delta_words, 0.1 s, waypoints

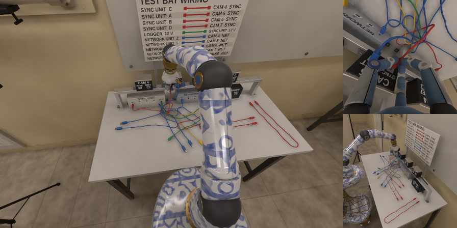R -7 545 652, -2 98 21, -96 4 -26, 6, tips 0 -12 147, 6 7 144, -6 9 144. Base. Head -8 50. Camera 1524, 0 77 64, 100 0 0

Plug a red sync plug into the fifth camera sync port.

R up 6 away 4 tipaway 6 ccw 2 close 6t500517491i488489491m512488491 E498500
